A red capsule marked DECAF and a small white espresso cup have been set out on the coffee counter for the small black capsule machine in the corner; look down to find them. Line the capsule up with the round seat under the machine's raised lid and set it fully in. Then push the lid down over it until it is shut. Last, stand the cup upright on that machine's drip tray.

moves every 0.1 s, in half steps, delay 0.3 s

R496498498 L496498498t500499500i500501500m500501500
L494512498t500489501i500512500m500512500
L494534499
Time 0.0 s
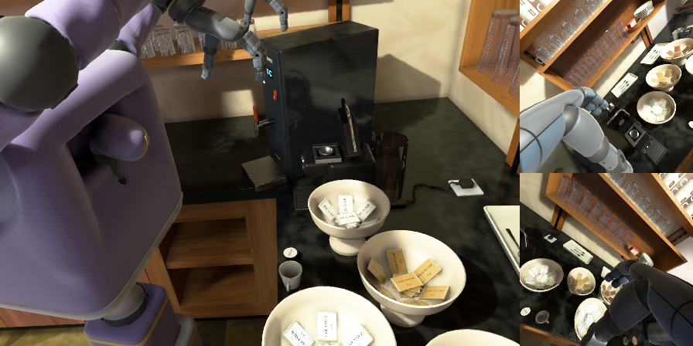C533 R483550414500600500597500478082t517489604i526592607m507592607e438521346 L497553504500600499403500523082t517511604i526408607m507408607e417533551

L492544499i500511500m500511500
L493544497t500494500i500504500m500504500
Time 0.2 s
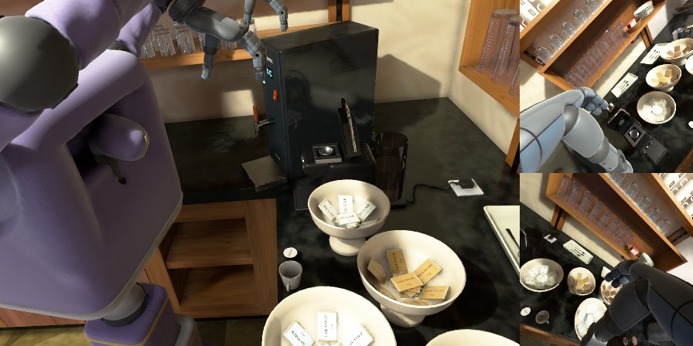C533 R483550414500600500597500478082t517489604i526592607m507592607e438521346 L497553504500600499403501523082t517510605i526409607m507409607e417534551

L492542494t500494501i500503500
L493542491500502500500t500482500i500511499m500506500e510550507
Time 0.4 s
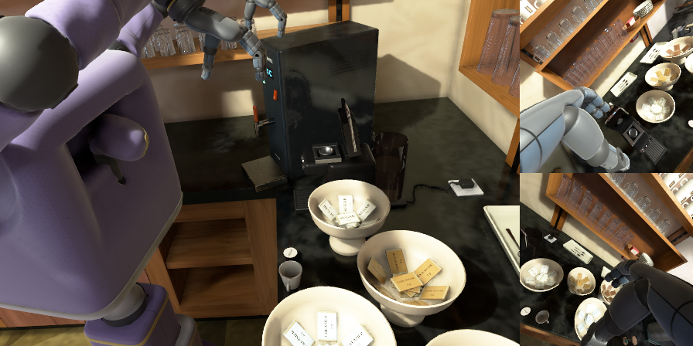C533 R483550414500600500597500478082t517489604i526592607m507592607e438521346 L497558504500600499403500523067t517501605i526419607m507419607e417537553

L491544490t500492500i500505500m500503500e487508505
L488564486503502499500t500504500i500499500m500499500e471472503
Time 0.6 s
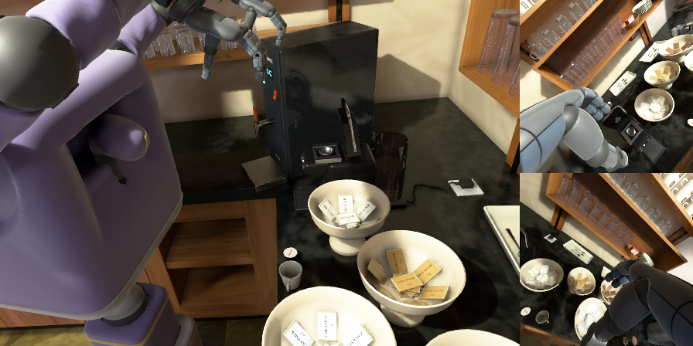C533 R483550414500600500597500478082t517489604i526592607m507592607e438521346 L497563504500600499403500523061t517498605i526421607m507421607e418543554

L485586480t500509500i500497500m500497500e473472501
L483598473500502500500
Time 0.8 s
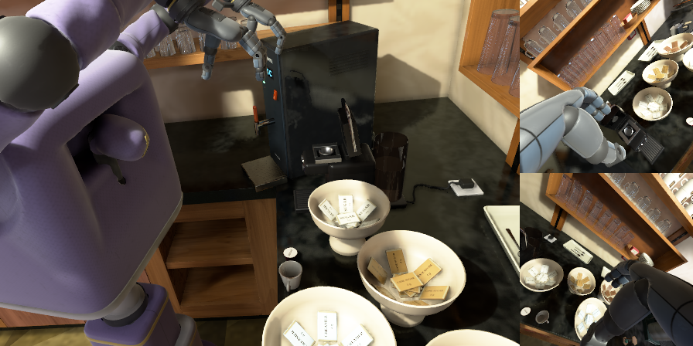C533 R483550414500600500597500478082t517489604i526592607m507592607e438521346 L496568503500600499403500524048t517489606i526425607m507425607e420549555

L488598468
L490596463500502500500
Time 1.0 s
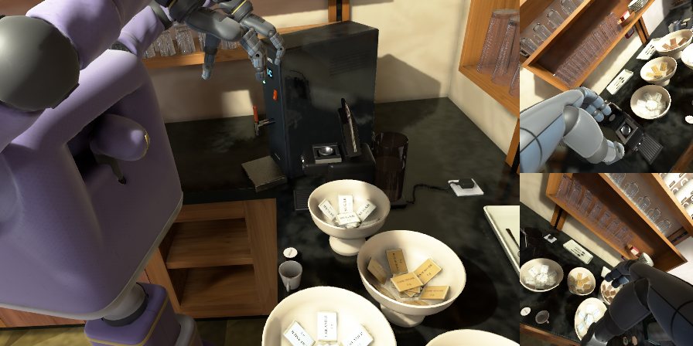C533 R483550414500600500597500478082t517489604i526592607m507592607e438521346 L495576502500600500403500524052t517492606i526424607m507424607e416546555

L487594460
L486592457500502500500
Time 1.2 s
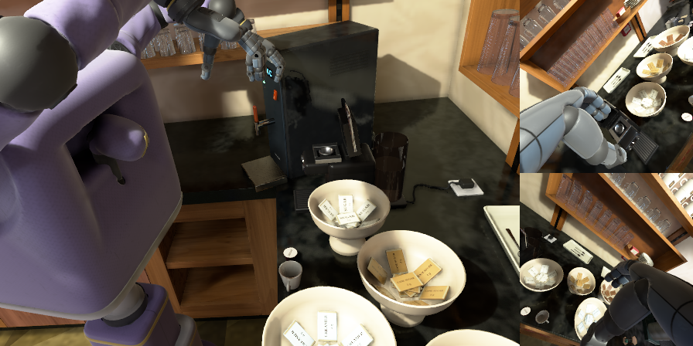C533 R482550413500600500597500478082t517489604i526592607m507592607e438521346 L494587499500600500403500525057t517496606i526423607m507423607e415544555

L487590455
L488590451501502498500
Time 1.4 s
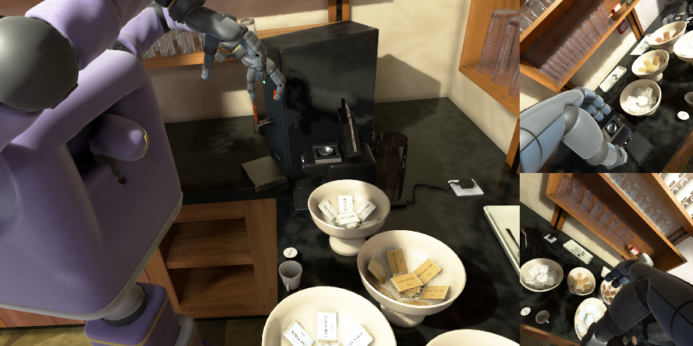C533 R483550414500600500597500478082t517489604i526592607m507592607e438521346 L493598495500600500403500525057t517496606i526423607m507423607e417547555

L489590450501504498500
L491588450
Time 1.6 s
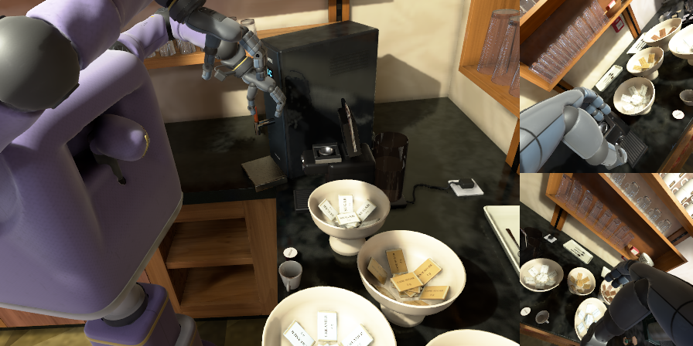C533 R483550414500600500597500478082t517489604i526592607m507592607e438521346 L492608490500600499403500526057t517496606i526423607m507423607e421553555

L492588448500502500500
L493588445
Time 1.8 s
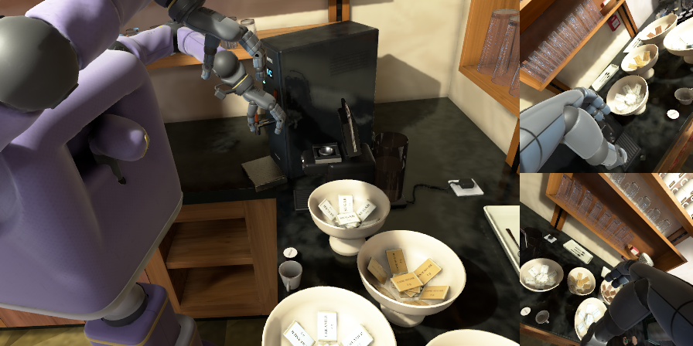C533 R483550414500600500597500478082t517489604i526592607m507592607e438521346 L491618485500600500404500527057t517496606i526423607m507423607e424563554

L493586445501502498500
L495586446501504498500
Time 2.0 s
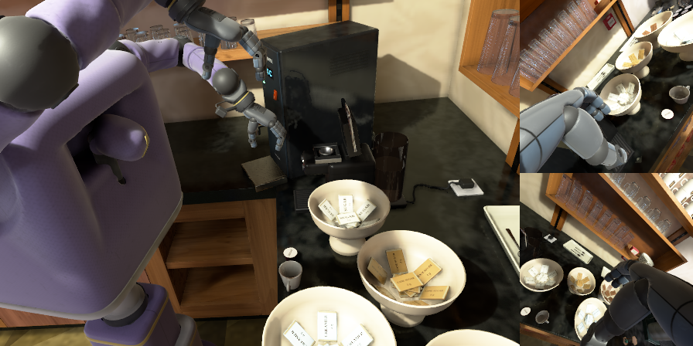C533 R483550414500600500597500478082t517489604i526592607m507592607e438521346 L490629480500600500404500528057t517496606i526423607m507423607e427574551

L498586445
L500586444500502500500
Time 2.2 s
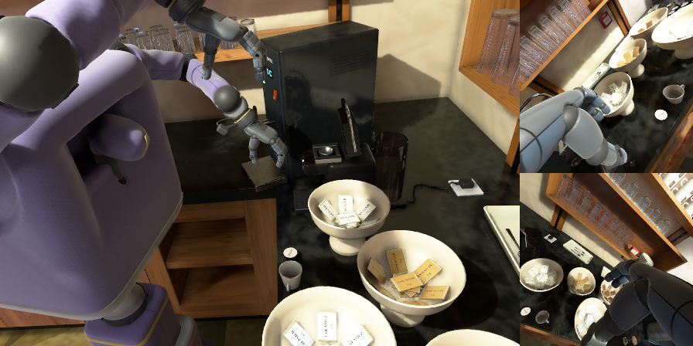C533 R483550414500600500597500478082t517489604i526592607m507592607e438521346 L490639474500600499404500529057t517496606i526423607m507423607e429585547

L502586444
L507586444500502500500
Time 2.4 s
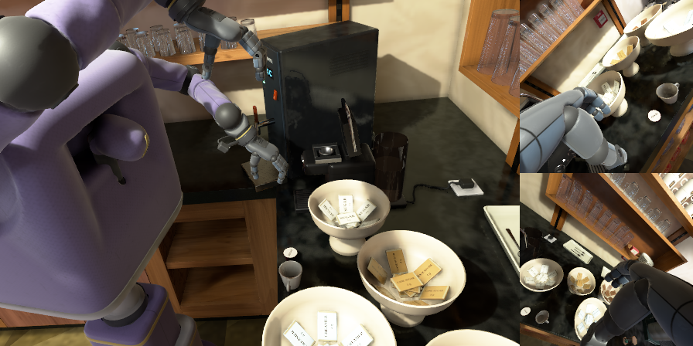C533 R483550414500600500597500478082t517489604i526592607m507592607e438521346 L490648468500600500405500530057t517496606i526423607m507423607e430595543

L512584446
L520582450501502498500
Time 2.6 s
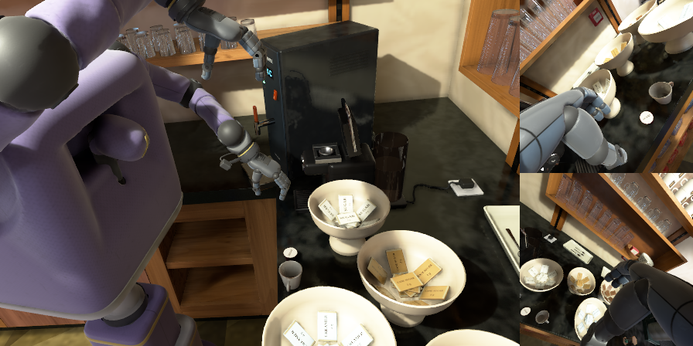C533 R483550414500600500597500478082t517489604i526592607m507592607e438521346 L490658462500600500405500530057t517496606i526423607m507423607e431604536

L522576455
L521558466
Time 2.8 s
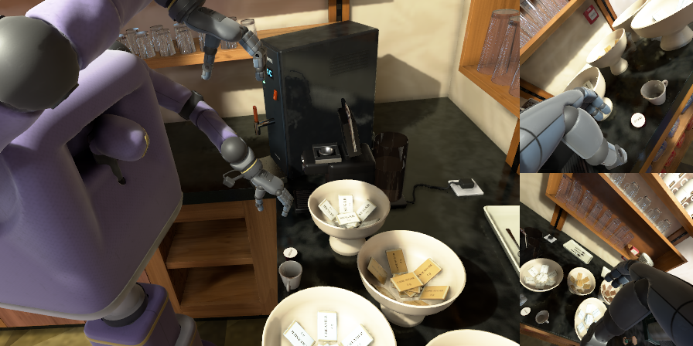C533 R483550414500600500597500478082t517489604i526592607m507592607e438521346 L491668456500600500405500531057t517496606i526423607m507423607e431611530

L518538479
L510516491
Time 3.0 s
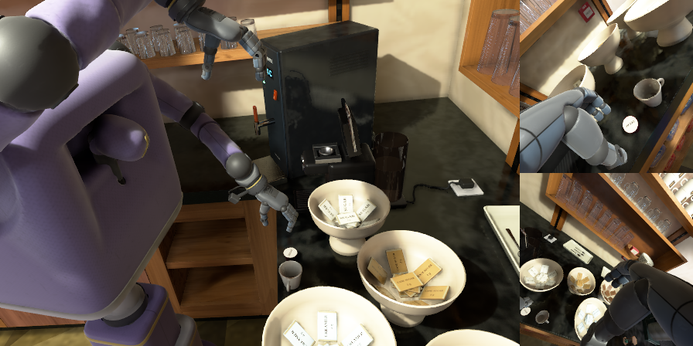C533 R483550414500600500597500478082t517489604i526592607m507592607e438521346 L494677451500600500405500532057t517496606i526423607m507423607e431617522

L501502498500500500500
L498498499
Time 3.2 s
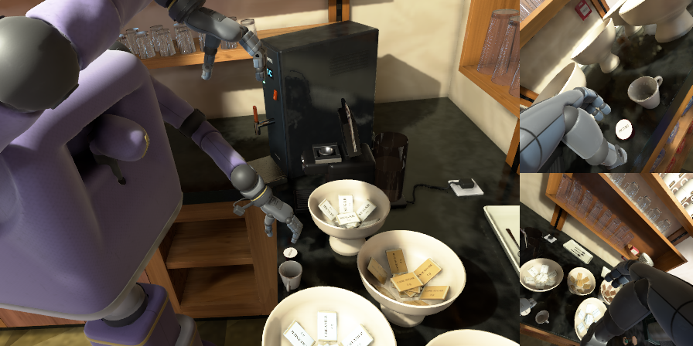C533 R483550414500600500597500478082t517489604i526592607m507592607e438521346 L496684448500600500405500532057t517496606i526423607m507423607e432621516

hold
L499500497t500497500i500503500m500503500
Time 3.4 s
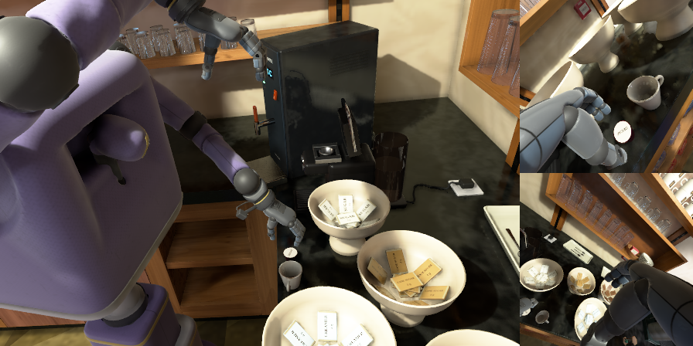C533 R483550414500600500597500478082t517489604i526592607m507592607e438521346 L497685447500600500405500532057t517496606i526423607m507423607e433622514

L504514495m500501500
L508532492m500502500
L508544492t500498500i500502500m500501500
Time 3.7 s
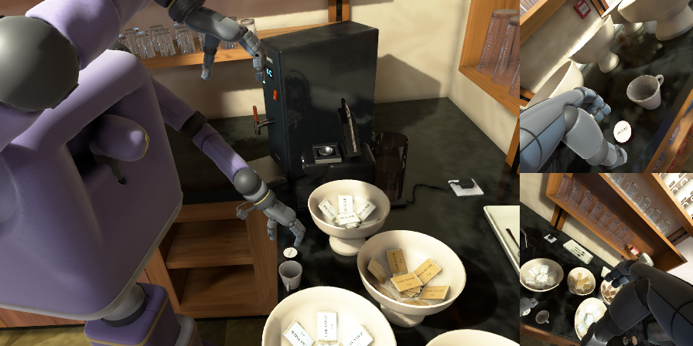C533 R483550414500600500597500478082t517489604i526592607m507592607e438521346 L497685447500600500405500532057t517496606i526423607m507423607e433622514

L505548493t500501500i500501500
L502538496t500497500i500503500m500502500
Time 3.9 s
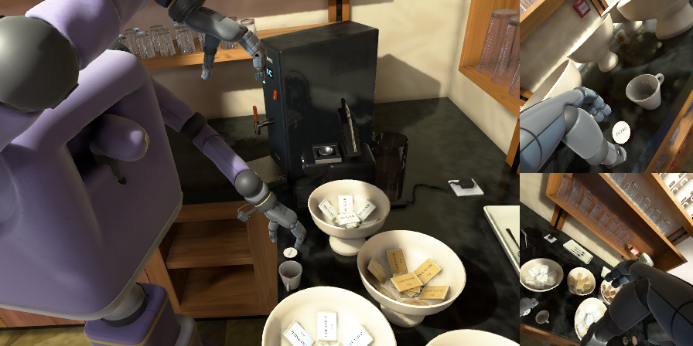C533 R483550414500600500597500478082t517489604i526592607m507592607e438521346 L498688447500600500405500532053t517494606i526425607m507425607e433622513

L498526499t500500499i500500499m500500499
Li500499500m500499500
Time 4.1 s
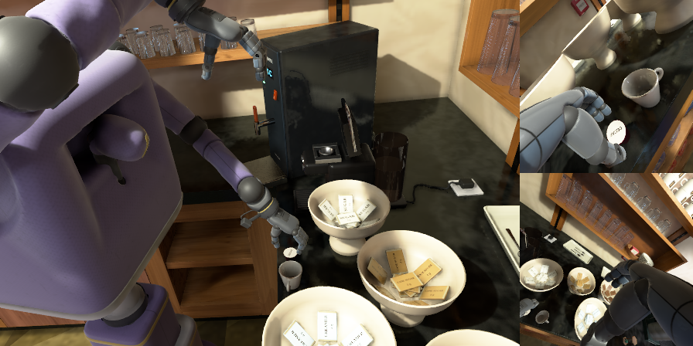C533 R483550414500600500597500478082t517489604i526592607m507592607e438521346 L499693446500600500405500531052t517494606i526426607m507426607e433624510

Lt500501500i500499500m500499500
L498498499
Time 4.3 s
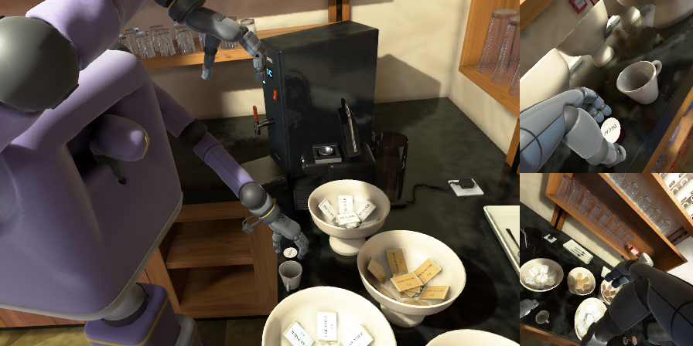C533 R483550414500600500597500478082t517489604i526592607m507592607e438521346 L500697446500600500405500532050t517493606i526427607m507427607e433625507

Lt500494500i500505500m500505500
Lt500494500
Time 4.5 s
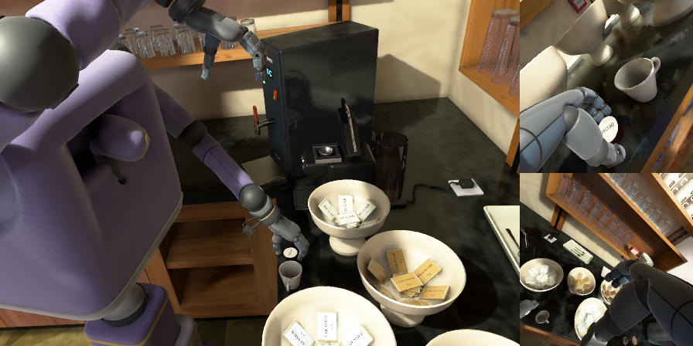C533 R483550414500600500597500478082t517489604i526592607m507592607e438521346 L499698446500600500405500532051t517493605i526426606m507426606e433625507

Li500505500m500505500
Lt500496500i500505500m500505500
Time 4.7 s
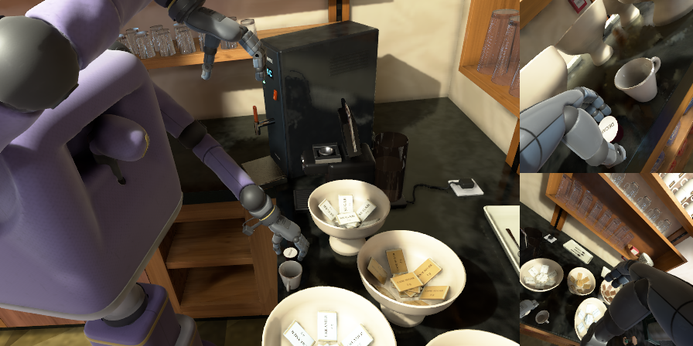C533 R483550414500600500597500478082t517489604i526592607m507592607e438521346 L499698446500600500405500531051t517493606i526426606m507426606e433625507

Lt500496500i500505500m500505500
Li500505500m500505500
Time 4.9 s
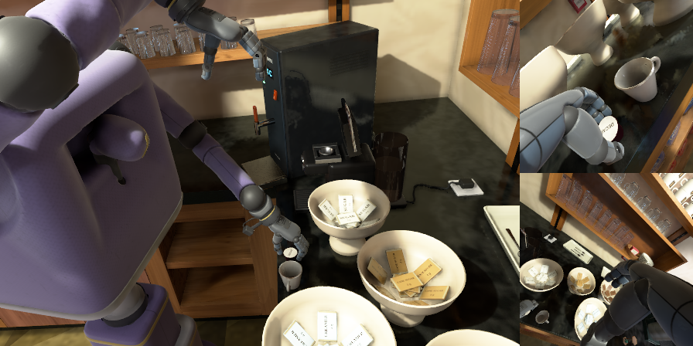C533 R483550414500600500597500478082t517489604i526592607m507592607e438521346 L499698446500600500405500531043t517489605i526430606m507430606e433625506

Lt500501500i500505500m500501500
Li500505500m500499500
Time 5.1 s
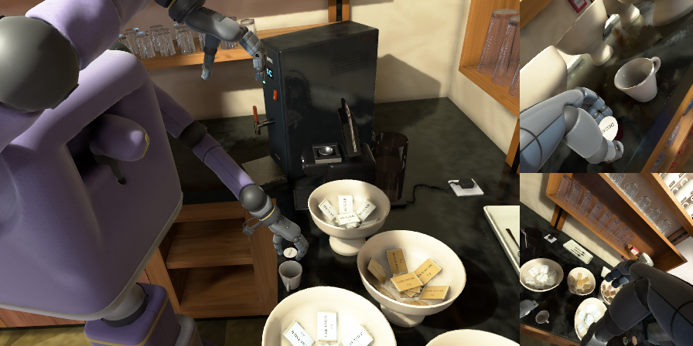C533 R483550414500600500597500478082t517489604i526592607m507592607e438521346 L499698446500600500405500532038t517487605i526433607m507433607e433625506

Lt500496500i500502500m500501500
Lt500491499i500504499m500501499
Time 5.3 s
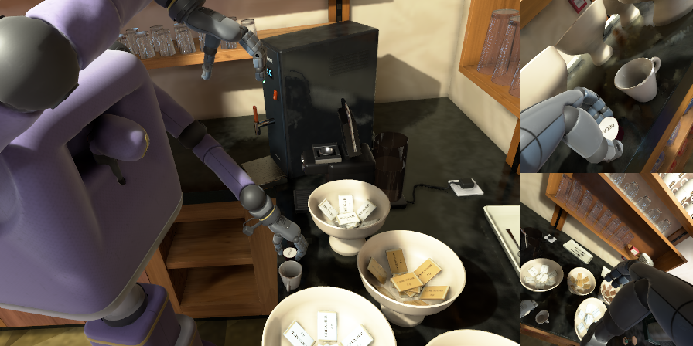C533 R483550414500600500597500478082t517489604i526592607m507592607e438521346 L499698446500600500405500532036t517487606i526435607m507435607e433625506

Lt500488498i500507498m500503499
Lt500490499
Lt500490499i500508498m500504499
hold
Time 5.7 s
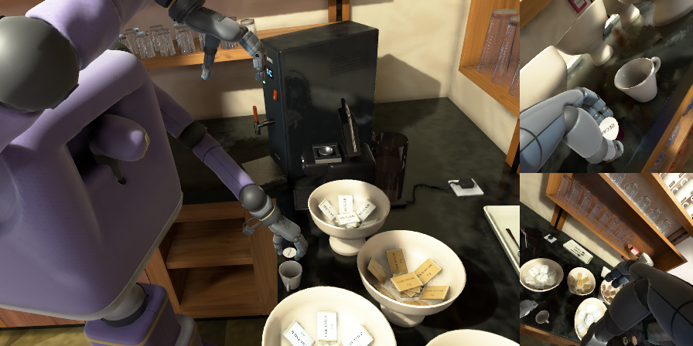C533 R483550414500600500597500478082t517489604i526592607m507592607e438521346 L499698446500600500405500532035t517487606i526435607m507435607e433625506

hold
hold
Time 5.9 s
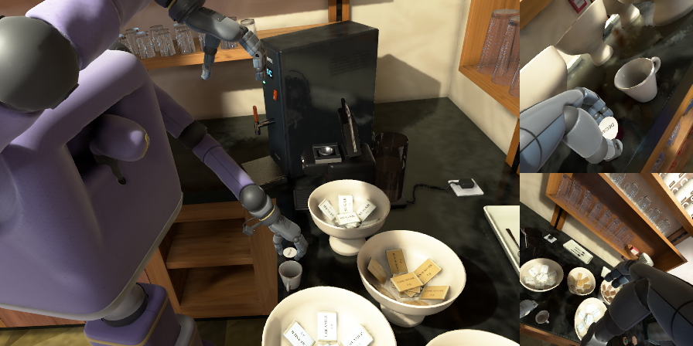C533 R483550414500600500597500478082t517489604i526592607m507592607e438521346 L499698446500600500405500532034t517485605i526436606m507436606e433625506

hold
L496494498
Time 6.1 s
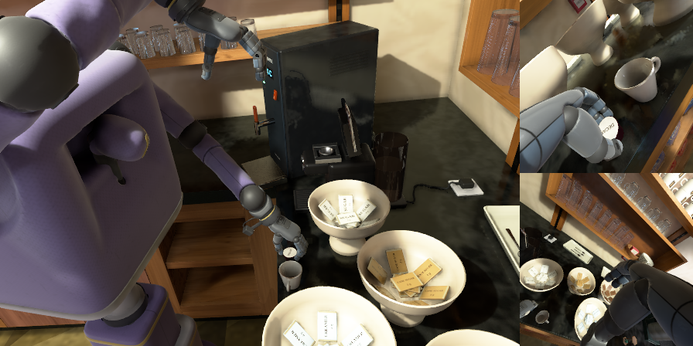C533 R483550414500600500597500478082t517489604i526592607m507592607e438521346 L499698446500600500405500532034t517486606i526436606m507436606e433625507

hold
L496496498
hold
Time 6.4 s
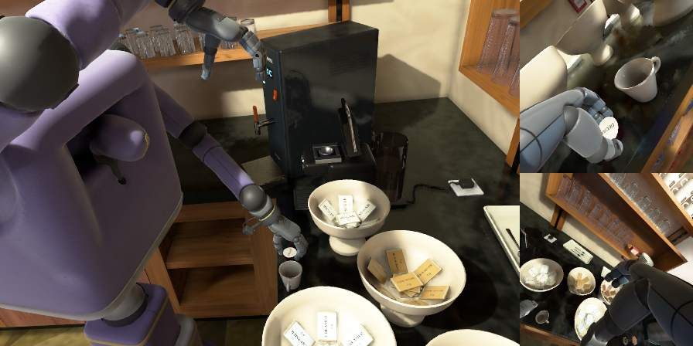C533 R483550414500600500597500478082t517489604i526592607m507592607e438521346 L499698446500600500405500532034t517486606i526436606m507436606e433625507

hold
L489476500e504492515
L483452504
L478430515500498500500
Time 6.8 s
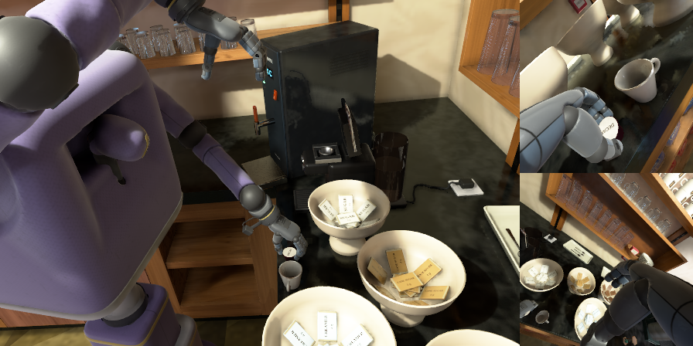C533 R483550414500600500597500478082t517489604i526592607m507592607e438521346 L499698446500600500405500532034t517486606i526436606m507436606e433625507

L475416528500494500500
L477412542500492500500
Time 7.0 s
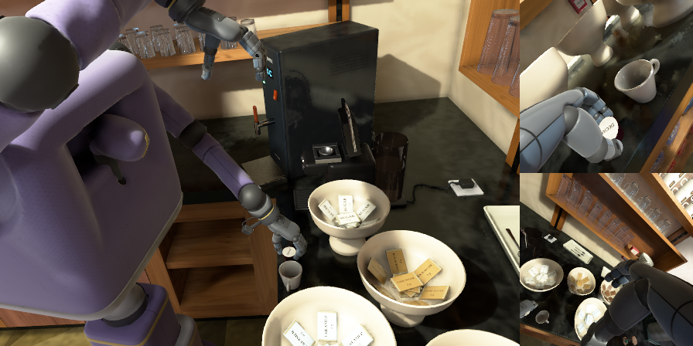C533 R483550413500600500597500478082t517489604i526592607m507592607e438521346 L498696446500600500405500532034t517486606i526436606m507436606e433625508

L483416554500492500500
L490420563500490500500
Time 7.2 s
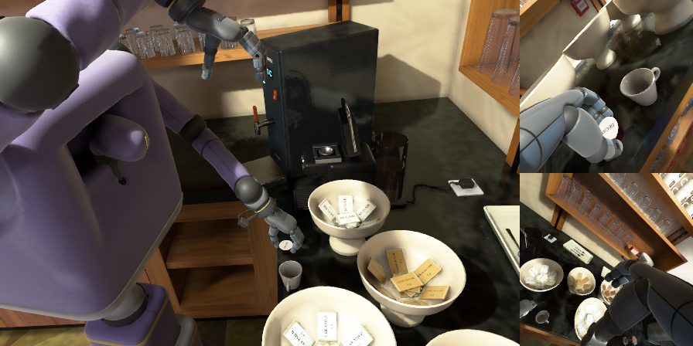C533 R483550414500600500597500478082t517489604i526592607m507592607e438521346 L497689447500600500405500531034t517486606i526436606m507436606e432623513

L496424570500490500500
L505432574500490500500e500438561
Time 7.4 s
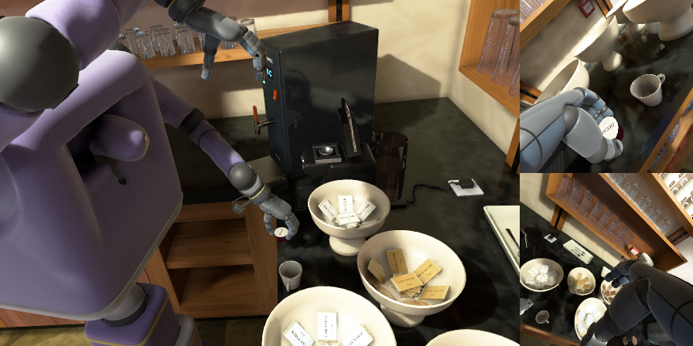C533 R483550414500600500597500478082t517489604i526592607m507592607e438521346 L494680452500600500404500528034t517486606i526436606m507436606e431619520

L512436577500490500500
L520440579500488500500
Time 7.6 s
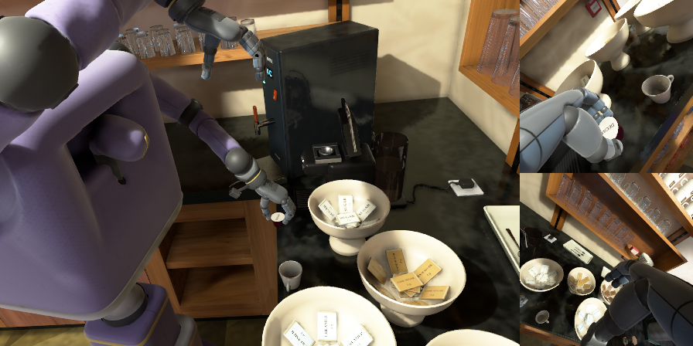C533 R483550414500600500597500478082t517489604i526592607m507592607e438521346 L493671459500600500403500525034t517486606i526436606m507436606e429615527

L527444579502488501500
L533450580502490501500
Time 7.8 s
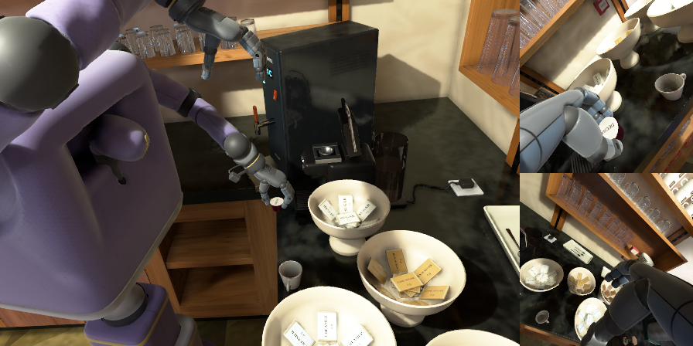C533 R483550414500600500597500478082t517489604i526592607m507592607e438521346 L494664467500600500402500521034t517486606i526436606m507436606e429608534

L539454580500490500500
L546456579500490500500
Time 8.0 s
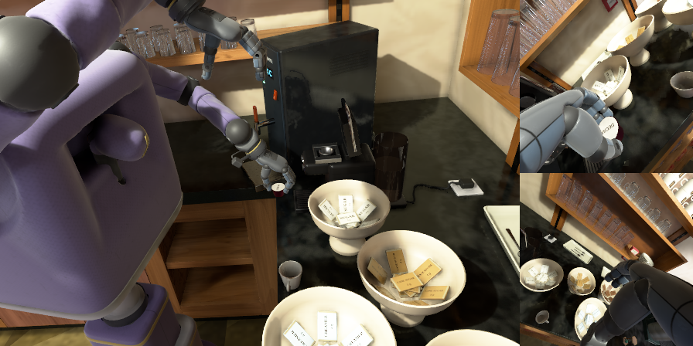C533 R483550414500600500597500478082t517489604i526592607m507592607e438521346 L496657476500600500401500517034t517486606i526436606m507436606e428601540

L552458575500490500500
L559462571500490500500
